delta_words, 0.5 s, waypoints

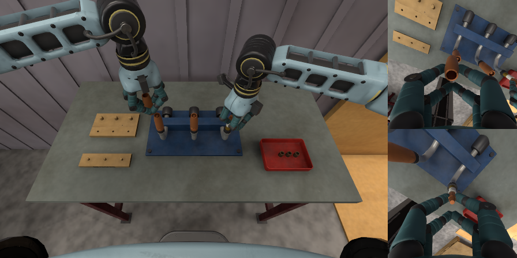R 123 450 317, 0 100 0, 78 0 62, 5, tips 18 -10 130, 19 11 130, -19 4 128, -19 -6 128. L -115 369 314, 0 100 0, 92 0 38, 16, tips 18 15 130, 19 -17 131, -19 -5 127, -19 5 127. Base. Head 0 57. Camera 633, 0 84 55, 100 0 0

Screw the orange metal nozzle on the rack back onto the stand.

R left 23 cw 76 close 5t500526485i500463472m500469476r500531476 L right 0 close 14t500472485i499546463m500531475r500470475 B500500500
